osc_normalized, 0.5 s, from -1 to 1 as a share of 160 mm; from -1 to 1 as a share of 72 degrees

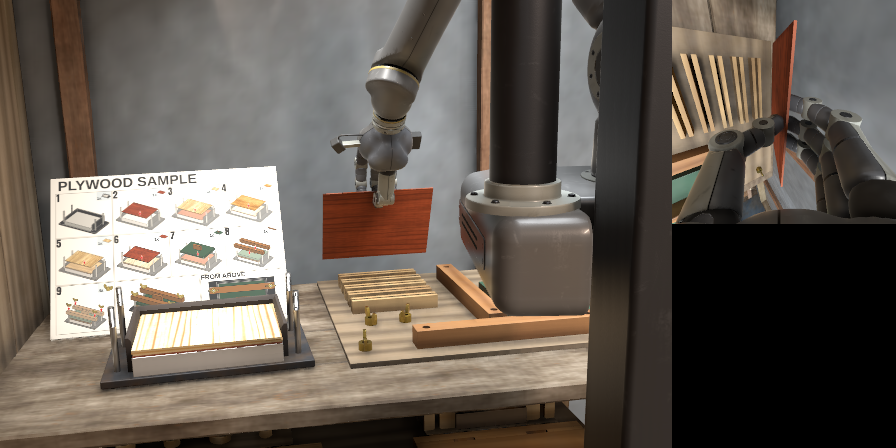R 744 273 1022, 55 12 -83, 81 16 56, 0, tips 0 -11 174, 30 9 177, 0 9 177, -30 9 176. Base. Camera -628 272 1265, 98 6 -21, 5 -100 -3

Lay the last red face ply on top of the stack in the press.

[-0.185, -0.005, 0.607, 0.003, -0.021, 0.001, 1.00, 0.000, 0.000, 0.000, 0.000, 0.000, 0.000, 0.000, 0.000, 0.000, 0.000, 0.000, 0.000, 0.000, 0.000, 0.000]
